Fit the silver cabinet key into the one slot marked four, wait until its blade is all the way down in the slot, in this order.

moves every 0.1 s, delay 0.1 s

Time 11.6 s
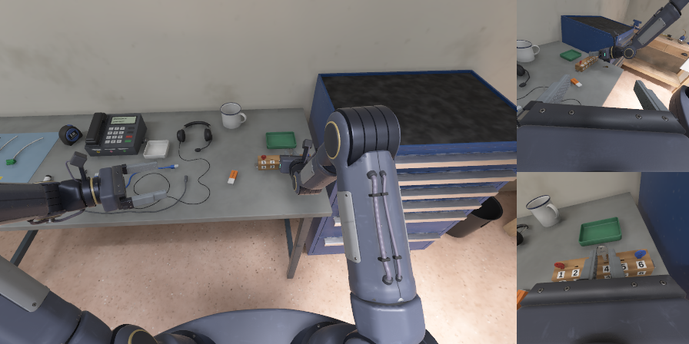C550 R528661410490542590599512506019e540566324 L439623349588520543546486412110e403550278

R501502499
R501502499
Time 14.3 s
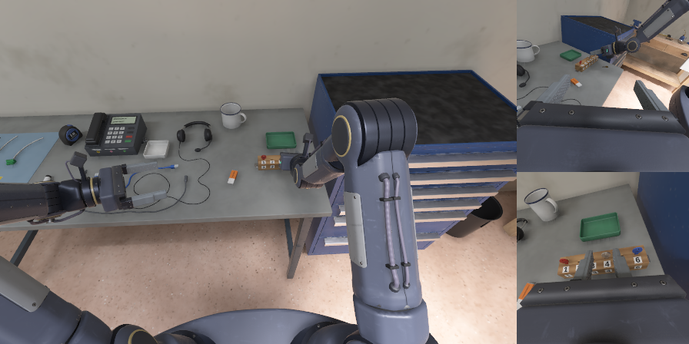C550 R529656406491553584599511504035e541559319 L439623349588520542546486412110e403550278

R502474484480500498500
R502472481480501498500
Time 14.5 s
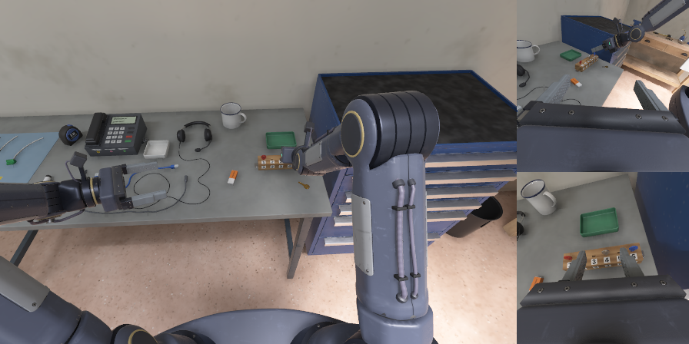C550 R529651403492564576599510503060e541552312 L439623349588520542546486412110e403550278

R502469477481500498500
R502469477485500499500
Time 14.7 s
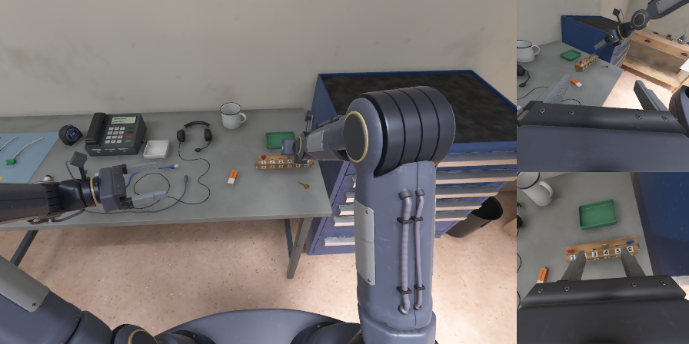C550 R529645399493575566600508501060e539547305 L439623349588520542546486412110e403550278

R503475480491500499500
R503484487
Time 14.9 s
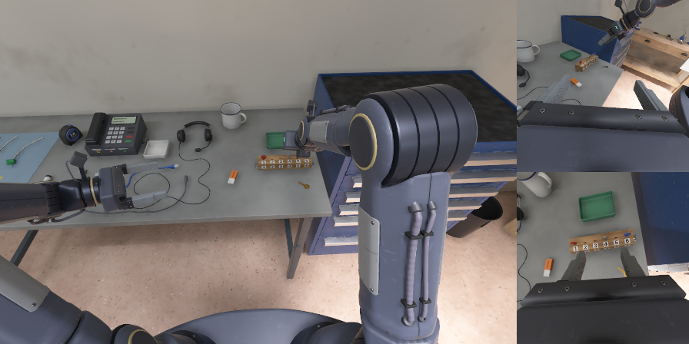C550 R530637393493581558600508500060e538542297 L439623349588520542546486412110e403550278

R502493494
R501499498499501500500
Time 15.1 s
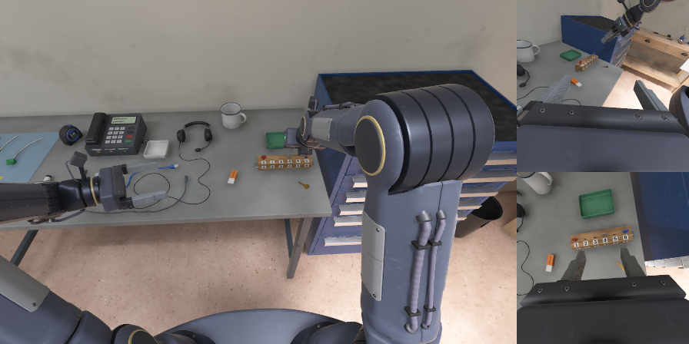C550 R530635392494582557600507500060e538541296 L439623349588520542546486412110e403550278

hold
R501499499500500500500
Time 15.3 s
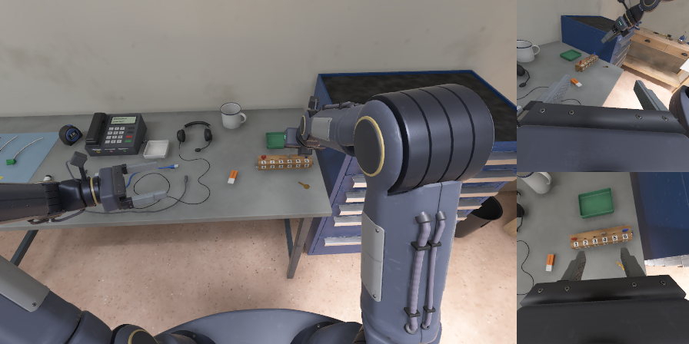C550 R530636392494582557600507500060e538541295 L439623349588520542546486412110e403550278

hold
hold
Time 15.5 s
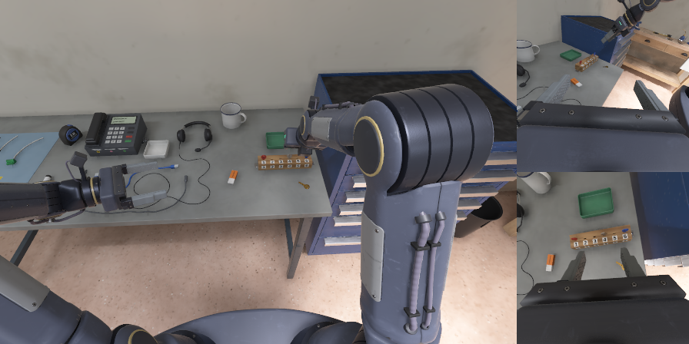C550 R530636392494582557600507500060e538541295 L439623349588520542546486412110e403550278

hold
hold
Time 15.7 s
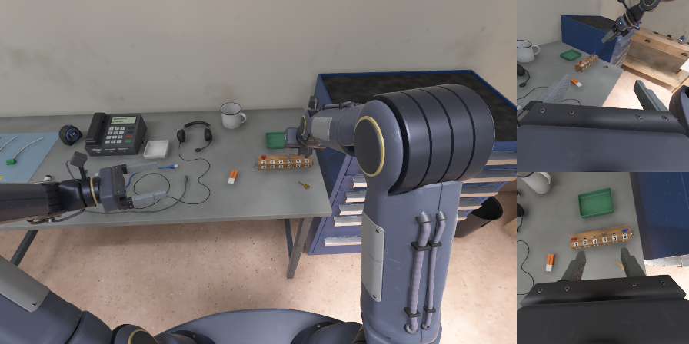C550 R530636392494582557600507500060e538541295 L439623349588520543546486412110e403550278

hold
hold
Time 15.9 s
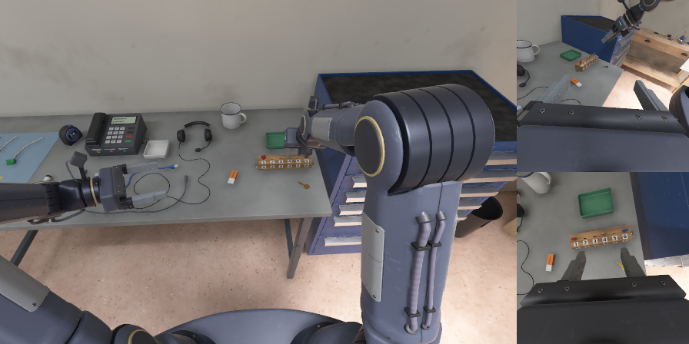C550 R530636392494582557600507500060e538541295 L439623349588520543546486412110e403550278

hold
hold
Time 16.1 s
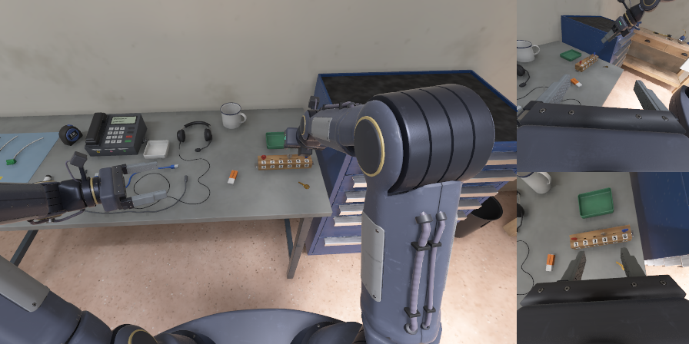C550 R530636392494582557600507500060e538541295 L439623349588520543546486412110e403550278

hold
hold
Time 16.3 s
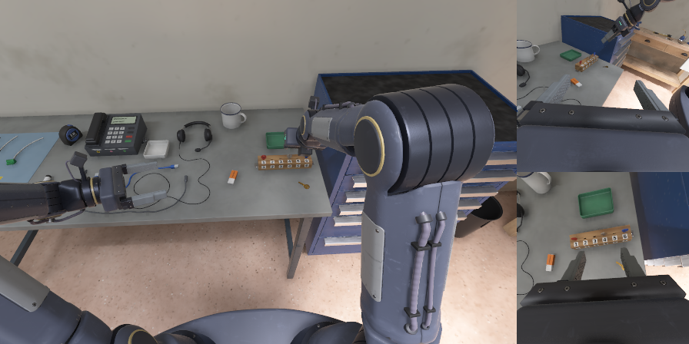C550 R530636392494582557600507500060e538541295 L439623349588520543546486412110e403550278

done
